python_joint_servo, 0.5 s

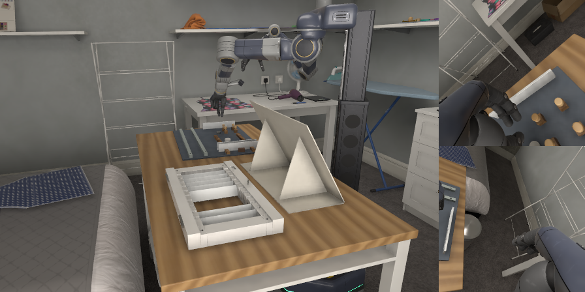R joints 84 64 -49 116 68 -100 12, 399 -382 327, 0 0 -100, 100 0 0, 96, tips 15 -12 123, 21 106 124, 4 106 125, -13 107 122, -28 104 102. L joints -4 87 -116 62 94 -33 7, 523 -141 110, -1 7 -100, -49 87 6, 13, tips 15 -33 124, 23 -61 125, 6 -61 125, -10 -40 66, -22 -39 60. Torso joints 637. Base. Camera 32 1495 490, 28 -91 -31, -96 -29 -2
right.servo_j([1.465, 1.118, -0.847, 2.025, 1.192, -1.753, 0.209])
right.gripper.move(0.096)
right.move_thumb(0.015, -0.012, 0.123)
right.move_index(0.021, 0.106, 0.124)
right.move_middle(0.004, 0.106, 0.125)
right.move_ring(-0.013, 0.107, 0.122)
right.move_little(-0.028, 0.104, 0.102)
left.servo_j([-0.069, 1.520, -2.021, 1.084, 1.640, -0.568, 0.131])
left.gripper.move(0.013)
left.move_thumb(0.015, -0.033, 0.124)
left.move_index(0.023, -0.061, 0.125)
left.move_middle(0.006, -0.061, 0.125)
left.move_ring(-0.010, -0.040, 0.066)
left.move_little(-0.022, -0.039, 0.060)
torso.move(0.637)
base.move(0.000, 0.000, 0.000)

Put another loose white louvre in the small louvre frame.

right.servo_j([1.465, 1.113, -0.853, 2.030, 1.186, -1.751, 0.211])
left.servo_j([-0.388, 1.376, -1.920, 0.677, 1.710, -0.560, 0.017])
left.move_ring(-0.010, -0.041, 0.066)
left.move_little(-0.021, -0.039, 0.060)
torso.move(0.639)
